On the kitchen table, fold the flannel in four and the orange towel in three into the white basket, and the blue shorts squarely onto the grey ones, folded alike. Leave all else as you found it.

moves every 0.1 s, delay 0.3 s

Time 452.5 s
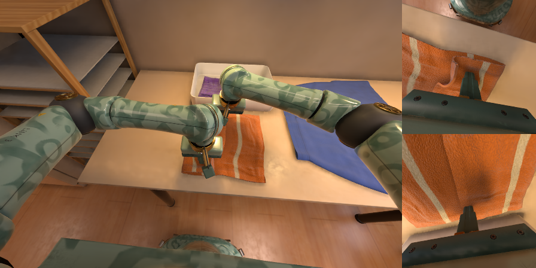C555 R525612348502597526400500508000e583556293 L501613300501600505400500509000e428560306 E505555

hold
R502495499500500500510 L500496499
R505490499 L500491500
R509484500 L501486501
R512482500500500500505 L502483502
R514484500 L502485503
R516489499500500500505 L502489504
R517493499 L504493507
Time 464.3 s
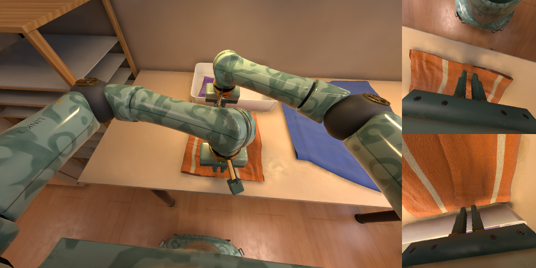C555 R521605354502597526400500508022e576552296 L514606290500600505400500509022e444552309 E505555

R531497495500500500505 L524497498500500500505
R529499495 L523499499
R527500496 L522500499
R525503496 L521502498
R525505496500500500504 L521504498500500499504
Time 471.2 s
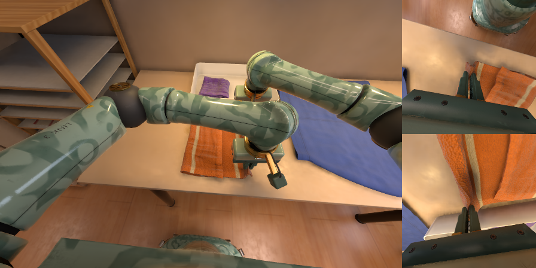C555 R545604351510596525401508509004e595551289 L535603292509600504401509508006e460553306 E505555

R488490501500500495500 L489490501499500495500e482504502
R491493500500500497500 L492493500500500497500e487503501
R496496500500500498500 L496496500e494501500
Le498500500
hold
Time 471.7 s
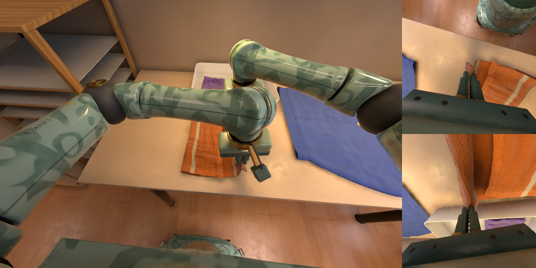C555 R539597351521595525402519509004e586545294 L529597293520598503402519508005e449553308 E505555

hold
hold
L500500499 B500506500
B500520500
B500535499
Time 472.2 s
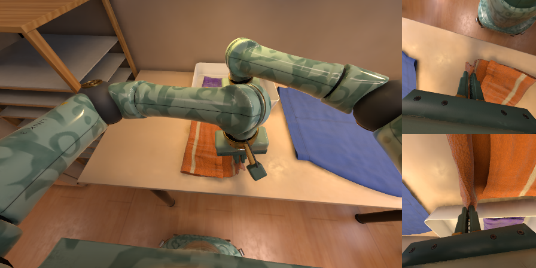C555 R538596351522594525403520509004e584544295 L528596293521598503402520508005e447553309 E505555

B500543499
L498499500500500499500 B499541500
B499531500
B500515499
hold
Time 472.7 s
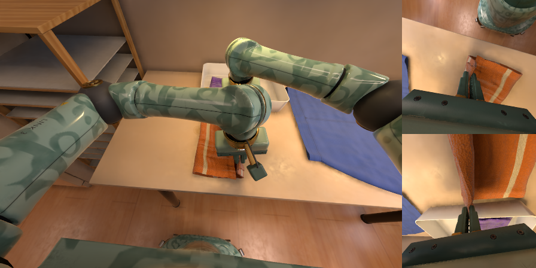C555 R538596351522594525402520509004e585544295 L528596293520598503402520508005e447553309 E505555

hold
hold
hold
L500500499
hold
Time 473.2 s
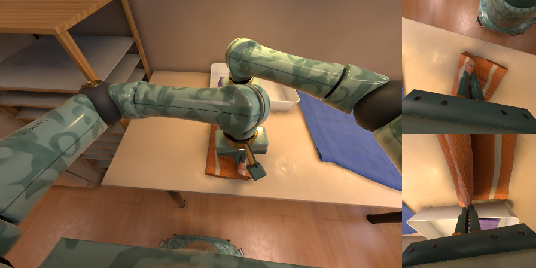C555 R538596352522594525402520509004e584544295 L528596293521598503402521508005e446554308 E505555

hold
hold
R496501500500500497500 L497501500500500497500
R492502501500500493500 L493502501500500494500
R487504502500499489500 L488504502500500490500
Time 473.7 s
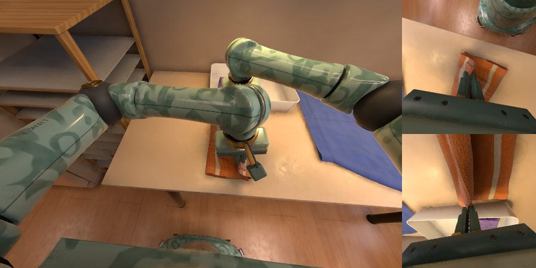C555 R538596352522594525402520509004e584544295 L528596293521598503402521508005e447554308 E505555

R485506502500499487500 L486506502500500487500
R485508501500499485500 L486508503500500486500
R486508501500500485500 L487509503500500486500
R487509501501499486500 L488510502499500486500
R487511501501499486500 L488511501499500486500
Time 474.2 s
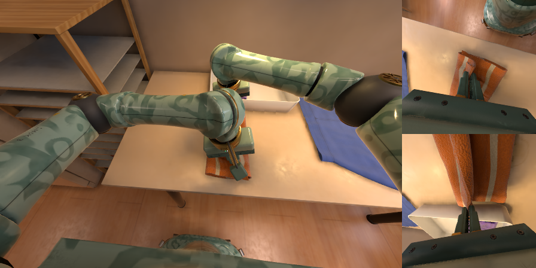C555 R533598352534591525406534508004e574543298 L524598293534594502406534508005e436562306 E505555

R489513501501499486500 L489513502499500486500
R490513501501499486500 L490514502499499487500
R492511500501499489500 L492512501500499489500
R494507500501499492500 L494508500500500492500
R498504500500499495500 L497504500500500496500
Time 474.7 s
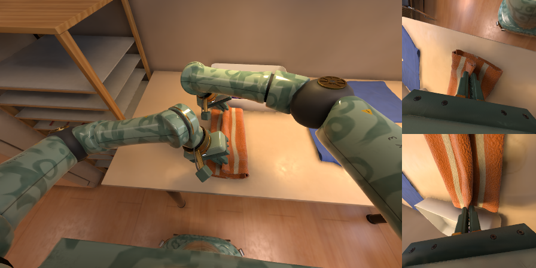C555 R526604354557578526418557507004e553546299 L518603295557582500418557507005e416578295 E505555

hold
hold
hold
R498497499500500500517 L498498499500500500515
R497495499500500500537 L497496500500500500536
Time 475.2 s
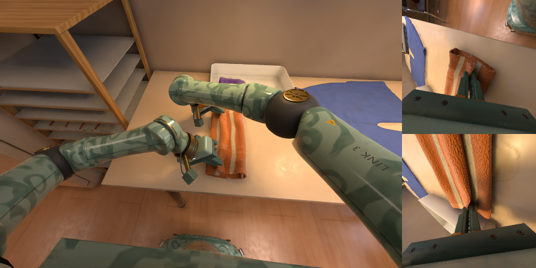C555 R524607354566570527426567506004e543550296 L516607295567574499426567506005e408583287 E505555

R496494500 L496495500
R496495500500500500521 L496495500500500500521
R495495499 L496495500
R496495499 L497496500
R498496500 L498497500
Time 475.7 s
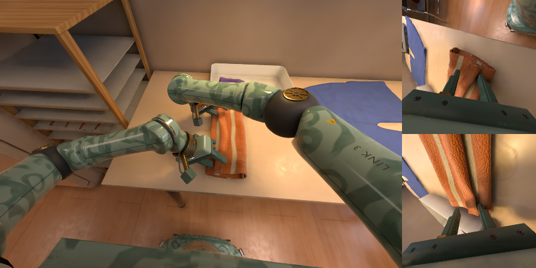C555 R523606354566570527426567506041e542549296 L515606295567574499426567506041e407583287 E505555

hold
hold
L500500499
hold
hold
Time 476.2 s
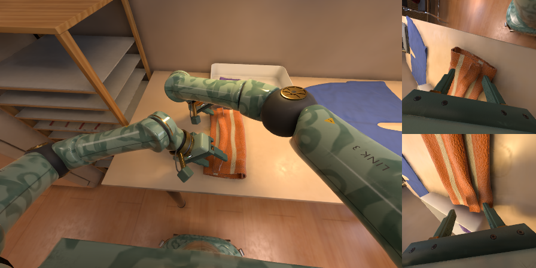C555 R521604354566570527426567506062e541549296 L513604295567574499426567506063e406581287 E505555

R495494499500500504500 L497495500501500502495
R491487499500501508497 L493490501501500505487
R490481499499502511500 L492486502501500507500
R492478498498501514500 L492485503501500509495
R501478497496498514500 L497486503500500510500
R512478497495494513495 L502489503500501511494
R524479497495492513500 L505492503500501510500e521483519
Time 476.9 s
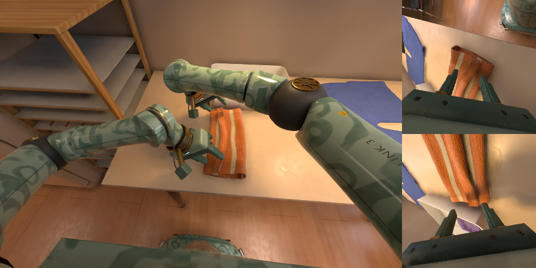C555 R518599354557578525418557507059e543545297 L510600296561579501421561507045e406577290 E505555

R533480496495492513497 L505494503501500510494e522484516
R538483495494493513500 L506495504501500510500
R540486495494492512500 L507495504501500510496
R539492495495491510500 L508497505500500509500
R536496495495489508500 L508499505500500509496
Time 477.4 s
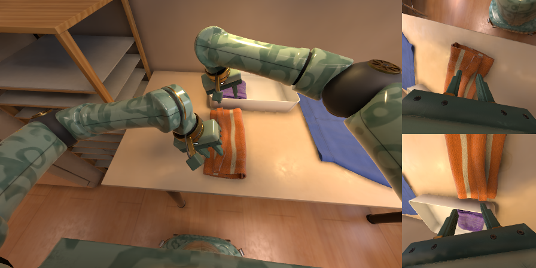C555 R528588352533592523407535493051e567539299 L511596298545589502411544508033e415567300 E505555

R534498495495487505500 L508500506500500508500
R534499495495485503500 L508500508501500508496
R535500495496485502500 L509501508501500508500
R535500495496485502500 L510502509501500508496
R534500495496485502500 L510503510501500507500
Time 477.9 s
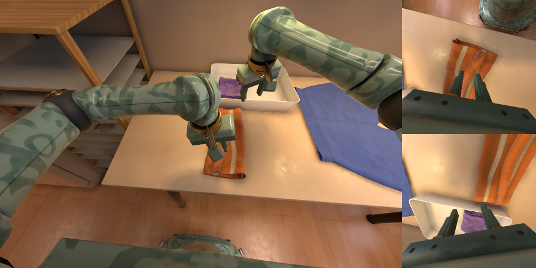C555 R548585349514597518406519471051e592541292 L515595302529596503405529508021e427558307 E505555

R533499495496485501500e519508486 L511503511500500507496
R531499495496485501500 L511504511500501507500
R529499495496484502500 L511504511501501507497
R526500495496484502500 L511505511501500508500
R523500495497485501500 L511506512501500507500
